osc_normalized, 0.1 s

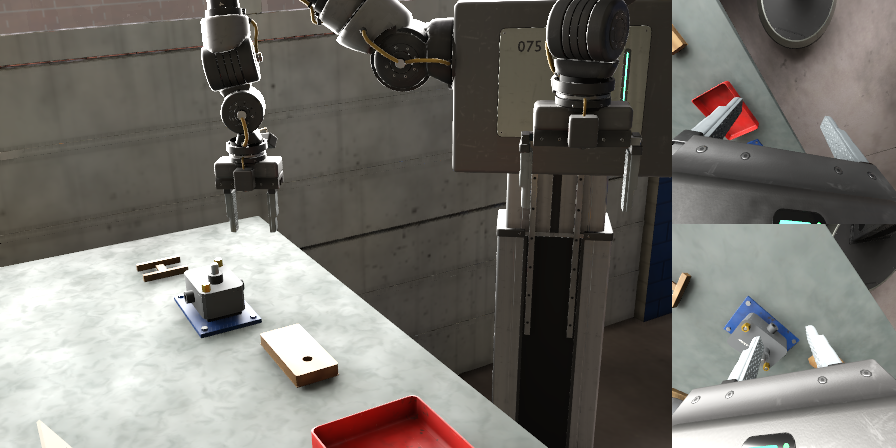R 135 -527 149, 0 0 -100, -10 100 0, 60. L 387 -2 300, 0 0 -100, 0 100 0, 110. Base. Camera 1336 -78 619, -91 -23 -35, -22 97 -4

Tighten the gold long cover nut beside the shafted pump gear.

done
